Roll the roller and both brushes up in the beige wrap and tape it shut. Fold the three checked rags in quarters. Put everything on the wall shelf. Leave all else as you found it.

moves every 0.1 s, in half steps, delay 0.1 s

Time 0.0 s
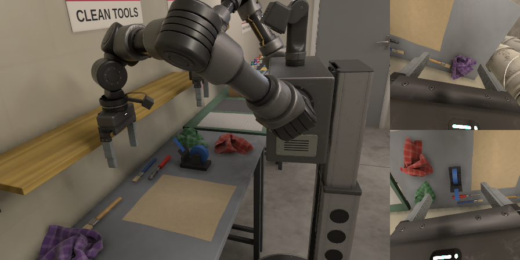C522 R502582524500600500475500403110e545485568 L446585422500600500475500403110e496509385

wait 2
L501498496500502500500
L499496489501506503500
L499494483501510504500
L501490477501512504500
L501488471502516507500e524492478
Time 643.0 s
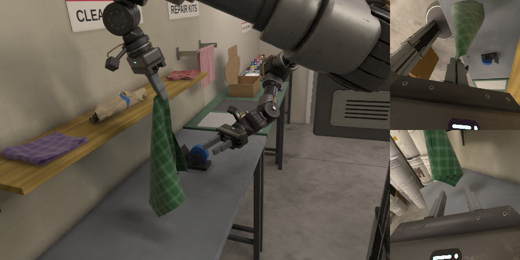C522 R503607466421517442441500581042e580563555 L476551433532594511440511579002e476477365

L502500501501464498500
L502500501500462500500
L500500500500462500500
L501500498500464500500e497508470
L500500500500464500500
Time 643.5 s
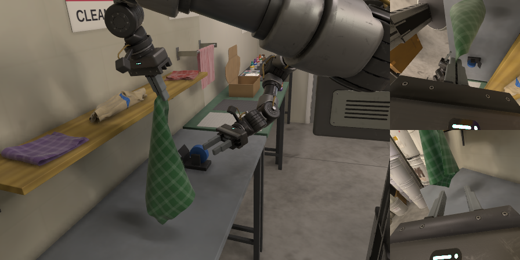C522 R503607466421517442441500581042e580563555 L476551433527594521417512554002e474481357

L500498500500464500500
L500498500500462500500
L500500500500464500500
L500500500500464500500
L500500500500464500500
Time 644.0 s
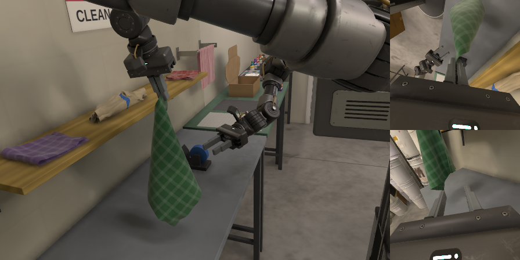C522 R503607466421517442441500581042e580563555 L476551433518594529403511523002e473484351

L500500500500462500500
L502500501500464500500
L502498501500464500500e502494492
L500498500500462500500
L500500500500462500500
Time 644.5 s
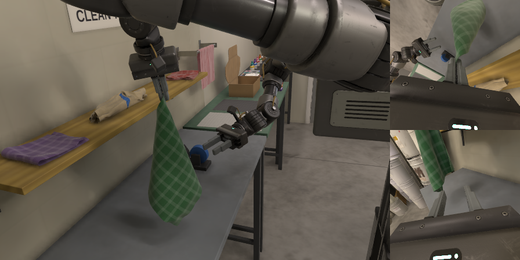C522 R503607466421517442441500581042e580563555 L476551433507594533401511489002e473484348

L500500500500464500500
L500500500500464500500
L500500500500464500500
L500500500500464500500
L501498498500464500500
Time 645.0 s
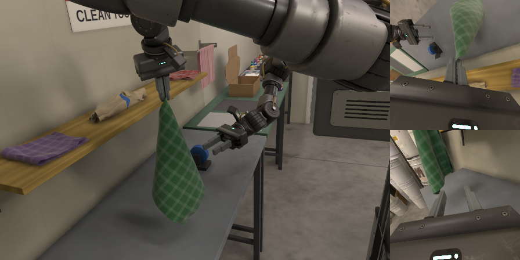C522 R503607466421517442441500581042e580563555 L476551433495594534411511456002e473483349

L501500498500472500500
L501500498500482500500
L500500500500492500500
hold
hold
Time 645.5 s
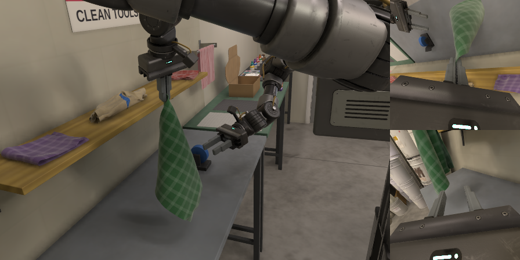C522 R503607466421517442441500581042e580563555 L476551433489594533421511440002e473482351

hold
hold
L500500500500498500500
hold
hold
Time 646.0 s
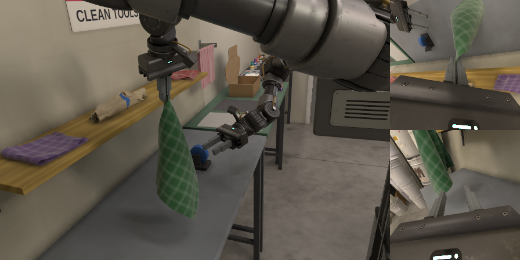C522 R503607466421517442441500581042e580563555 L476551433489594532421512440002e473482351

hold
hold
hold
hold
hold
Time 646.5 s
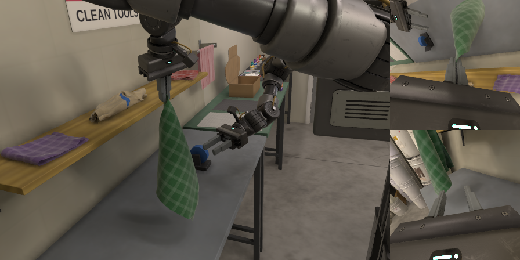C522 R503607466421517442441500581042e580563555 L476551433489594532421511440002e473482351

hold
hold
hold
hold
hold
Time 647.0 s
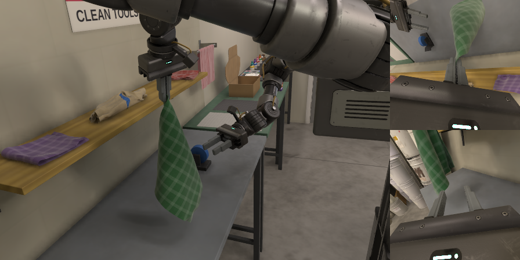C522 R503607466421517442441500581042e580563555 L476551433489594532421511440002e473482351

hold
hold
hold
hold
hold
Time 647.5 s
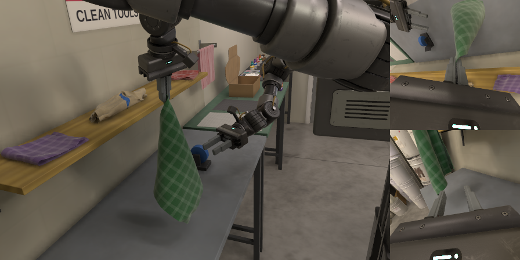C522 R503607466421517442441500581042e580563555 L476551433489594532421511440002e473482351

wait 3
R495498496500500500497
R488498492
R479496487
R471494480
R467494479e466502482
